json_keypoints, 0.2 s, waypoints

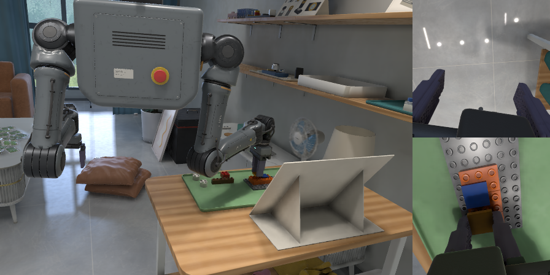R 241 -466 57, 0 0 -100, -97 -22 0, 31. L 249 302 65, 0 0 -100, 0 -100 0, 94. Base. Camera -943 -84 591, 94 -12 -31, -10 -99 8
{"right": {"points": [241.7, -465.8, 177.1, 266.3, -460.1, 57.1, 216.7, -471.5, 57.2]}, "left": {"points": [249.2, 302.4, 185.3, 249.2, 245.4, 65.3, 249.2, 359.4, 65.3]}, "base": [0.0, 0.0, 0.000]}

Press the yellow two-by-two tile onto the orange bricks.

{"right": {"points": [241.9, -466.3, 175.7, 251.5, -464.1, 55.6, 232.0, -468.6, 55.7]}}
